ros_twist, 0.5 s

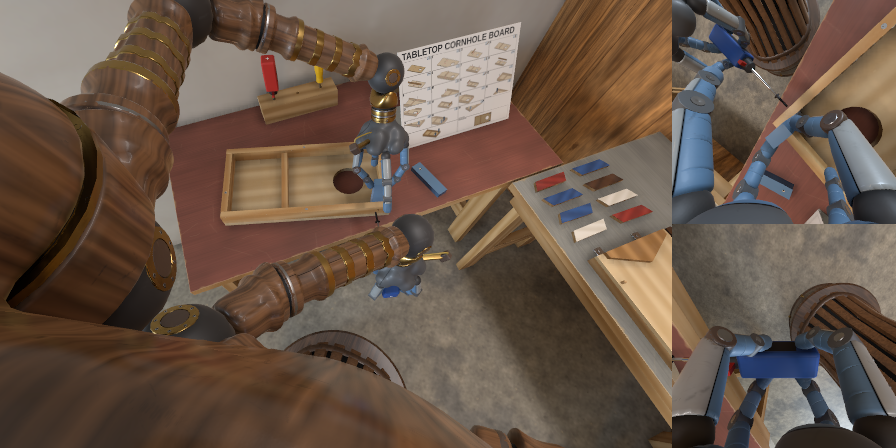R 380 2 44, 1 1 -100, -96 27 -1, 54, tips 0 -37 177, 36 -2 177, -2 37 177, -37 2 177. L 599 120 132, -35 -21 -91, -46 89 -2, 29, tips 0 25 179, 115 0 177, 1 -24 178, -115 0 177. Base. Camera 93 29 876, 41 18 -90, 41 -91 0

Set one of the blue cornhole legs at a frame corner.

right_twist: {linear: {x: 0.000, y: 0.000, z: 0.000}, angular: {x: 0.00, y: 0.00, z: 0.00}}
right_gripper: {position: 0.040}
right_thumb: {thumb_x: 0.000, thumb_y: 0.000, thumb_z: 0.000}
right_index: {index_x: 0.000, index_y: 0.000, index_z: 0.000}
right_middle: {middle_x: 0.000, middle_y: 0.000, middle_z: 0.000}
right_ring: {ring_x: 0.000, ring_y: 0.000, ring_z: 0.000}
left_twist: {linear: {x: -0.002, y: -0.002, z: -0.095}, angular: {x: 0.15, y: -0.27, z: 0.00}}
left_gripper: {position: 0.015}
left_thumb: {thumb_x: 0.000, thumb_y: 0.006, thumb_z: 0.003}
left_index: {index_x: 0.021, index_y: 0.000, index_z: -0.009}
left_middle: {middle_x: -0.001, middle_y: -0.007, middle_z: 0.003}
left_ring: {ring_x: -0.020, ring_y: 0.000, ring_z: -0.010}
cmd_vel: {linear: {x: 0.000, y: 0.000}, angular: {z: 0.000}}
